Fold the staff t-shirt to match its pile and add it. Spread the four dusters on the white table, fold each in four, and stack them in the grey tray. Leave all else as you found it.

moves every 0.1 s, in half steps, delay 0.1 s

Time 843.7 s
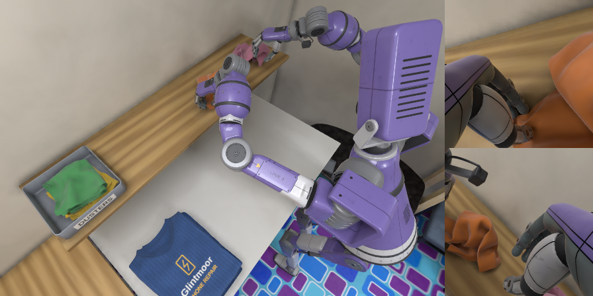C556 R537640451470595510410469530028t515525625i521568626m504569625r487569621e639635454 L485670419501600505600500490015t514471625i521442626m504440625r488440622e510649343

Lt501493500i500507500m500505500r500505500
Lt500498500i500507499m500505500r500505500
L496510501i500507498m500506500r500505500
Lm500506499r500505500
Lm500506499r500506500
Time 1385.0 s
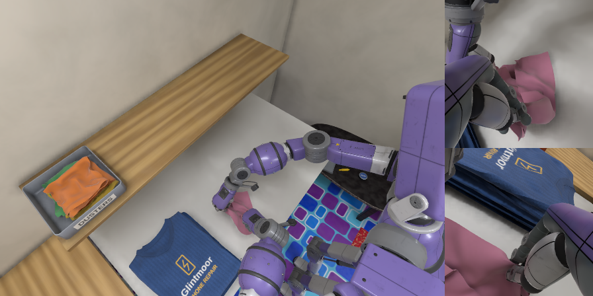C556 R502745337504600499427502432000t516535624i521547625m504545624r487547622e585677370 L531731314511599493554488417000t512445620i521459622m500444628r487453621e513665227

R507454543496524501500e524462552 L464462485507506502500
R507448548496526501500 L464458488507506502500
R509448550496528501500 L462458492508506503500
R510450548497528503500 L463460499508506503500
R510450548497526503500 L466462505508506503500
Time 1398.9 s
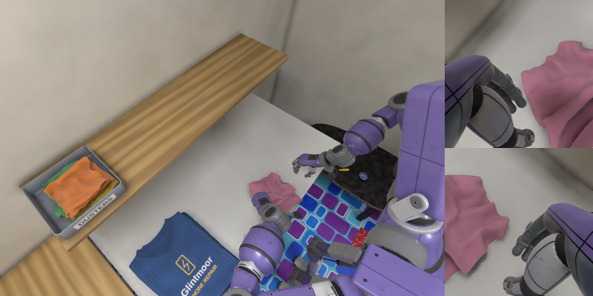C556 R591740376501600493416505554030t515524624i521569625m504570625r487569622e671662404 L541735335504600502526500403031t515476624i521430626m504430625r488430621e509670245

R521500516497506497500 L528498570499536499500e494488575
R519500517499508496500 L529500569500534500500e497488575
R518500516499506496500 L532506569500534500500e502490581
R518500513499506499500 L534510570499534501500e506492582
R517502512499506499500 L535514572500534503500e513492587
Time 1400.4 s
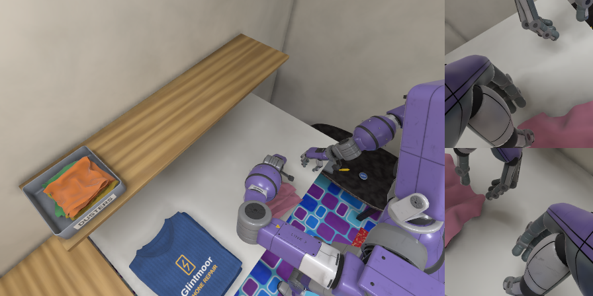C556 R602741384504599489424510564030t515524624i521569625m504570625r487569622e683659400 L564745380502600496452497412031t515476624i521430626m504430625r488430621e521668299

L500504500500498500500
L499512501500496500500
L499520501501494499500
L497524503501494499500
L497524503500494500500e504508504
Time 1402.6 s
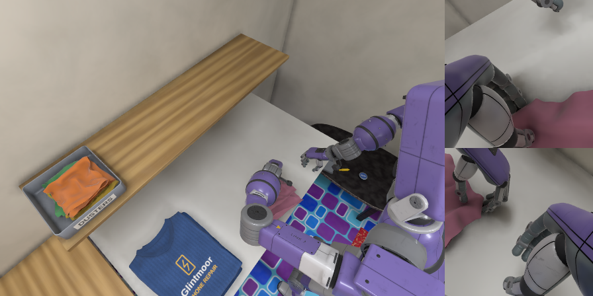C556 R602741384504599489424510564030t515524624i521569625m504570625r487569622e683659400 L563758381503600497461499408030t515476624i521431626m504431625r488430621e524676300

Lt500499500m499500501
L500510497i499499500
hold
hold
L497508497t501497500i500503500m500502501r500502500
Lt501495500i500505500m500504500r500504500
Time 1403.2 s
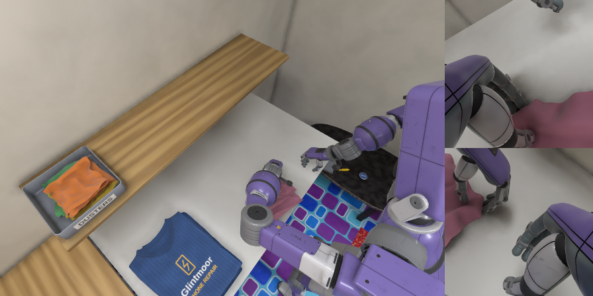C556 R602741384504599489424510564030t515524624i521569625m504570625r487569622e683659400 L563758381503600498461499408031t515477624i520431625m504431625r488430621e524676300

Lt500495500m500505500
Lt500495500i500505500m500505500r500504500
Li500505500m500504500r500504500
Lt500495500i500505500m500505500r500504500
Lt500495500i500506500m500505500r500504500
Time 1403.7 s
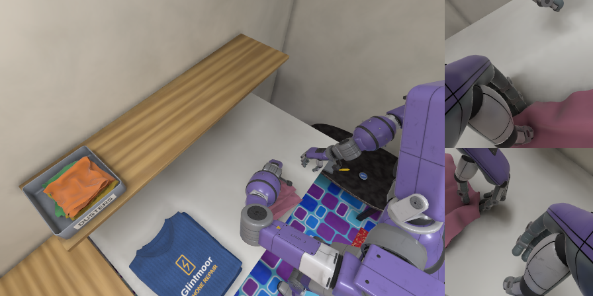C556 R602741384504599489424510564030t515524624i521569625m504570625r487569622e683659400 L563758381503600497462499408019t515472625i521438626m504437625r488436621e524676300

Lt500494500i500506500m500505500r500504500
Lt500499500i500506500m500505500r500504500
Li500506499m500505500r500504500
Lt500501499i500506499m500505500r500504500
Li500506499m500505500r500504500
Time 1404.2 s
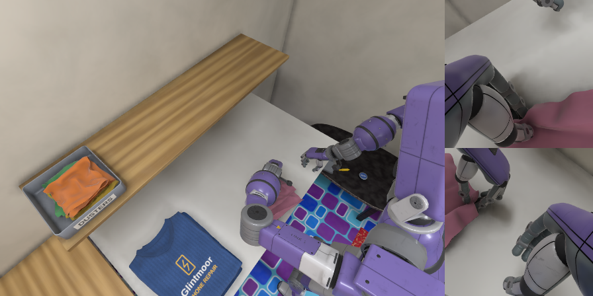C556 R602741384504599489424510564030t515524624i521569625m504570625r487569622e683659399 L563758381503600497462498408009t515471625i521447625m504445625r488442621e524676300

Lm500505500r500504500
Li500504499m500505500r500504500
Lt500498500i501500500m501500500r500505500
Lt501482495i499508497m501503498r500507500
Lt503466487i498516492m501507496
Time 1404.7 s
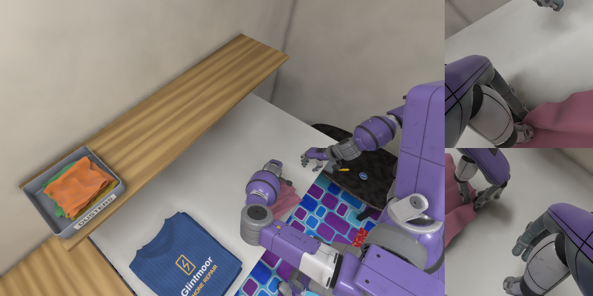C556 R602741384504599489424510564030t515524624i521569625m504570625r487569622e683659400 L563758381503600497462499408004t515471624i521452625m504451625r488449622e524676300

L501508499t506458478i497523487m501511493
Li497524487m501511494
Lt506459478i497525486m501512494
Lt506459478i496526485m502512494
Lt506457477m502513493
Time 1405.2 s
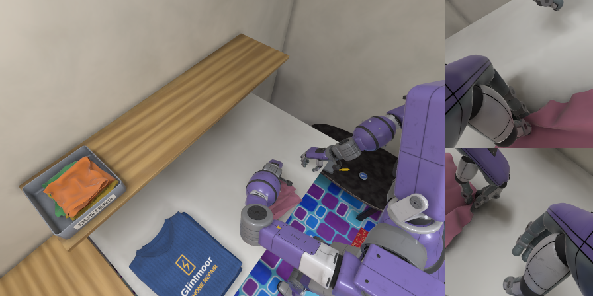C556 R602741384504599489424510564030t515524624i521569625m504570625r487569622e683659400 L563758381503600497462499408000t515466624i521453625m504453624r488453621e524676300

L500510497m501513493
hold
hold
L500508497
hold
hold
L499510499
hold
hold
L500508497
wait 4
L499500501
L497496500
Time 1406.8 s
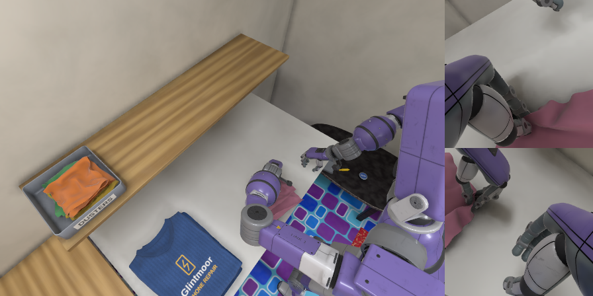C556 R602741384504599489424510564030t515524624i521569625m504570625r487569622e683659400 L563758381503600498462499408000t515466624i521452625m504454625r488453621e524676300

L494488503t506457476
L494480503
L494474506
L494474506
L496480504
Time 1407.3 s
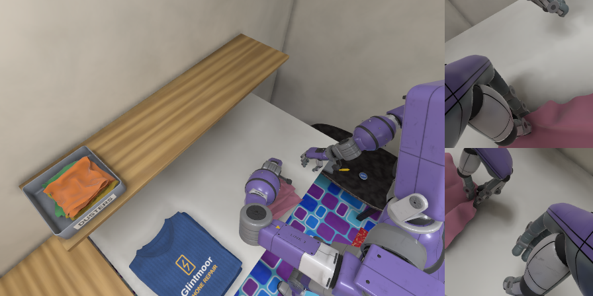C556 R601741384504599489424510564030t515524624i521569625m504570625r487569622e683659399 L562754382503600497462498408000t516466624i521452625m504454625r488453621e523674300

L497486503
L499492501
hold
hold
hold
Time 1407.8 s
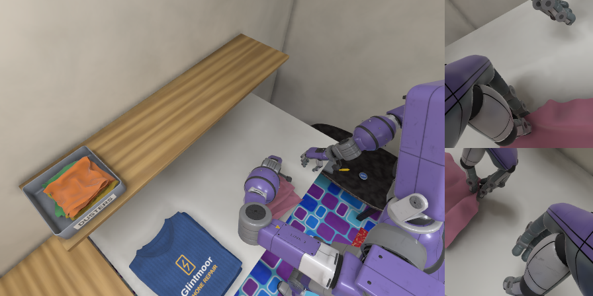C556 R601741384504599489424510564030t515524624i521569625m504570625r487569622e683659399 L561751383503600497462498408000t516466624i521452625m504454625r488453621e522672300

L493500504500498500500
R497502497500502500500 L484498510501496499500
R494502494 L474494516503492500500
R493502493 L467494520503490500500
R492500491 L463492522503490500500
R492500491501500501500 L461494520504490499500e499496501
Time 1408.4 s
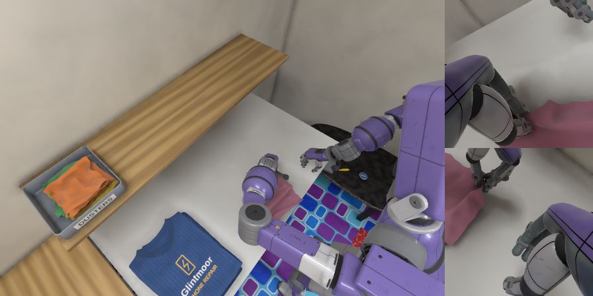C556 R601741383504599489425510565030t515524624i521569625m504570625r487569622e681660400 L556750386503600499466500406000t515466624i521452625m504454625r488453621e522672300

R490502490 L460494519504490499500
R490502490 L460494519503490500500
R489502488 L461494517503488500500
R489502488 L461494515503488500500
R489502488 L460494513504490499500
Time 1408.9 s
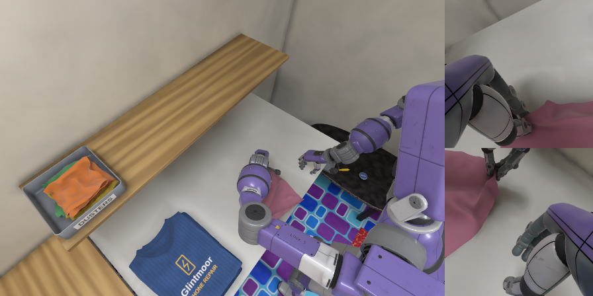C556 R598741381504599490424509565030t515524624i521569625m504570625r487569622e677661402 L546748391504600502475503403000t516466624i521452625m504453625r488453621e522672300

R489502488 L461494515504490499500
R488504487 L460494513506488500500
R485504487 L459494512506488500500
R483504485 L456496509506490500500
R483502485 L457496507503490500500
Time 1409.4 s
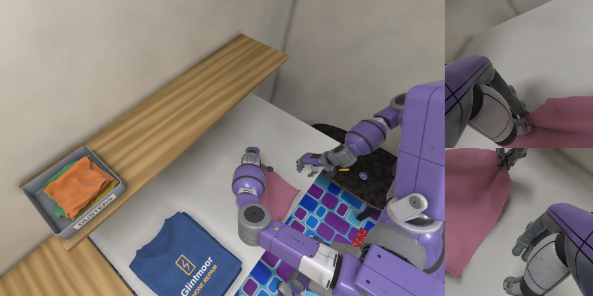C556 R595742378504599490425510565030t515524624i521569625m504570625r487569622e672663404 L536746394504600506485507401000t516466624i521452625m504454625r488453621e522673299

R481502485 L457494507503488500500e499496499
R482504487 L459494506504488499500e499496499
R485504487 L465496503504492499500
R490504490 L474498502503494500500
R494502494 L487500501
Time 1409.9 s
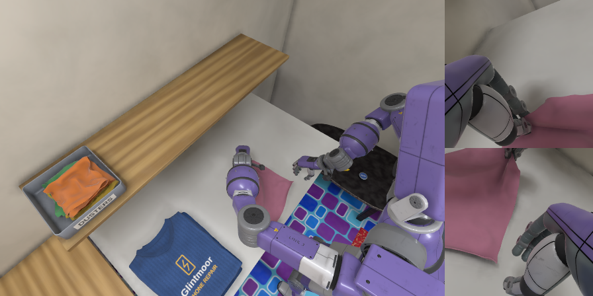C556 R590743374504599490425509565030t515524624i521569625m504570625r487569622e664665405 L525745396504599510494510401000t516466624i521452625m504454625r488453621e522674298

L496500501
hold
hold
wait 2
R490502501503506500500t500499500r500501500
R479506501504514502500
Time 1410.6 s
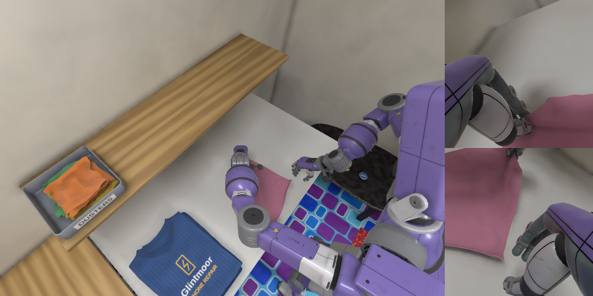C556 R590743373504599490425509565030t515524624i521569625m504570625r487569622e663666406 L524745396504599510495510401000t516466624i521452625m504454625r488453621e522674298

R469512499504522502500e442518506
R465516501504526502500e432522501
R465516501506528503500e432528495
R467518501506530503500
R475520499506530503500
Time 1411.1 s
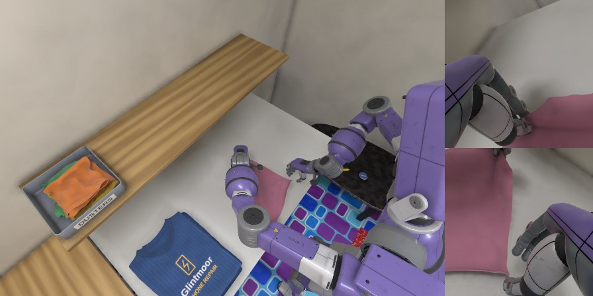C556 R582746374500600493438506578031t515523624i521569625m504570625r487570622e650671406 L524745396504599510495510401000t516466624i521452625m504454625r488453621e522674298

R480520499506530503500
R487522498504526502500
R492522500504520502500
R497524500503512500500
R500526500
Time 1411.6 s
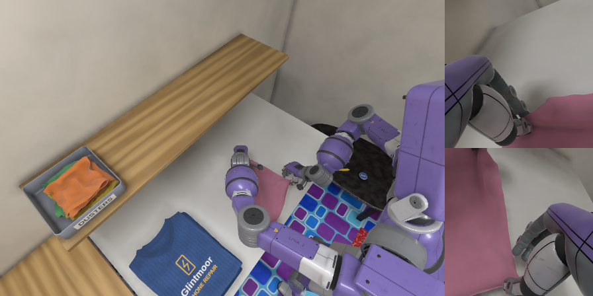C556 R577751374497600497459501591031t515523624i521569625m504570625r487570622e639679403 L524745396504599510495510401000t516466624i521452625m504454625r488453621e522674298

R500522500e493506496
R500516500e493502498
hold
R500504500
hold
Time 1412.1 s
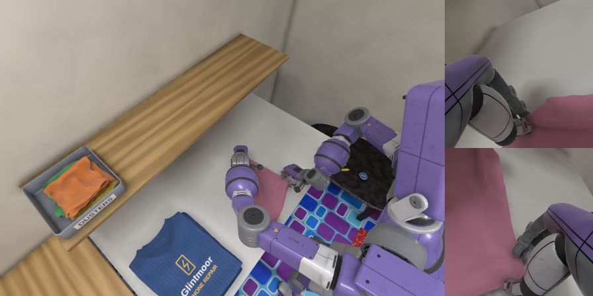C556 R577756374497600498461501592031t515523624i521569625m504570625r487570622e637681402 L524745396504599510495510401000t516466624i521452625m504454625r488453621e522674298

hold
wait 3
R500502500
R500504500
R500506500
R500506500
